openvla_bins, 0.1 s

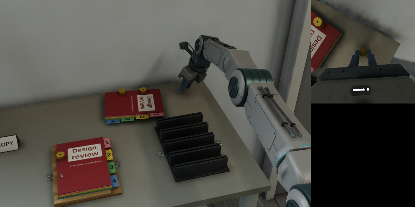R 113 -64 1471, -28 57 77, 69 -44 57, 24. Base. Camera 848, -2 -81 -59

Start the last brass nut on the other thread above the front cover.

115 127 115 121 123 116 0 128 128 128
